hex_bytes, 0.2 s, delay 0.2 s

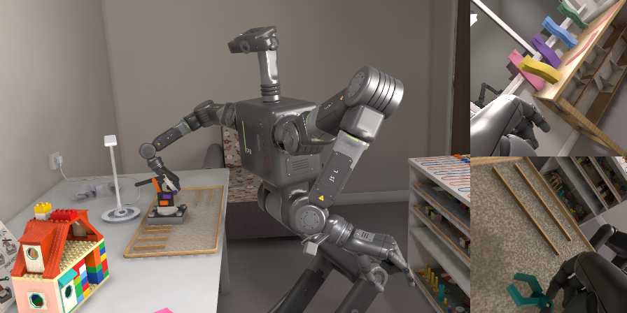R -333 633 1892, -14 98 -16, 96 17 20, 4, tips 18 32 107, 19 58 109, 6 45 63, -10 43 56, -22 42 51. L 305 526 885, 44 89 -9, -76 42 49, 35, tips 15 -12 124, 15 -81 125, 7 -44 74, -10 -41 66, -22 -39 60. Base. Camera 696, -2 24 97, 100 7 0

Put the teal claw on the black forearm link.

7F478E7AA91B70F71CFFF800800800800800800800800800800800800800800800800800800800800800A1A800800800800800800800800800800800800800800800800800800
